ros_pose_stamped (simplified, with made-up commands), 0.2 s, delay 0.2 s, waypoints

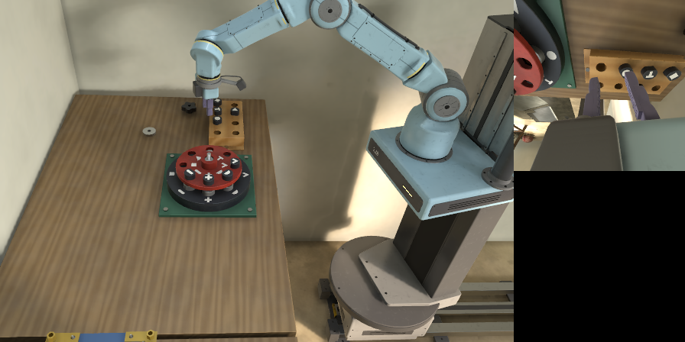R 658 -236 120, -1 0 -100, 4 -100 0, 34. Camera 926 880 880, -28 -71 -65, -95 30 7
pose: {position: {x: 0.6578, y: -0.2361, z: 0.1197}, orientation: {x: -1.000, y: -0.021, z: 0.002, w: 0.001}}
gripper: {position: 0.0336}

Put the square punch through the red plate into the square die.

pose: {position: {x: 0.6033, y: -0.3449, z: 0.1104}, orientation: {x: -0.962, y: -0.274, z: 0.002, w: 0.000}}
